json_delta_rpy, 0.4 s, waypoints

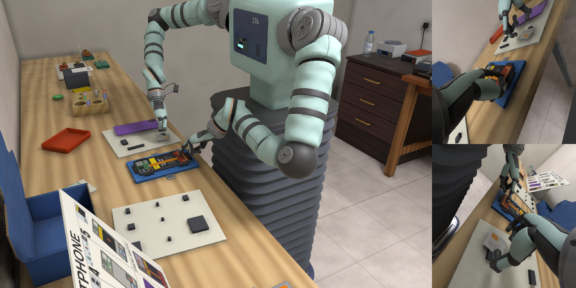R 307 -174 34, 0 0 -100, 25 97 0, 30, tips 13 10 91, 13 68 92, 6 37 62. L 261 21 18, 6 -5 -100, -88 47 -7, 0, tips 27 -66 80, 25 -97 100, 5 -34 54. Base. Camera 625 878 585, -39 -78 -49, -89 45 -1

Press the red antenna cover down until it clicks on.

{"right": {"position": {"x": 3.3, "y": -0.6, "z": -23.2}, "rotation": {"roll": -0.4, "pitch": 0.2, "yaw": 0.7}, "thumb": {"thumb_x": -0.1, "thumb_y": 0.0, "thumb_z": 0.0}, "index": {"index_x": -0.1, "index_y": 0.1, "index_z": 0.0}, "middle": {"middle_x": 0.0, "middle_y": 0.0, "middle_z": 0.1}}, "left": {"position": {"x": 9.1, "y": 13.0, "z": 37.3}, "rotation": {"roll": 2.8, "pitch": 3.3, "yaw": -0.1}, "thumb": {"thumb_x": 0.0, "thumb_y": 0.0, "thumb_z": -0.1}, "index": {"index_x": -0.9, "index_y": 15.9, "index_z": 5.4}, "middle": {"middle_x": 0.0, "middle_y": 0.0, "middle_z": -0.1}}, "base": {"forward": 0.2, "left": -0.2, "turn_left": 0.0}}
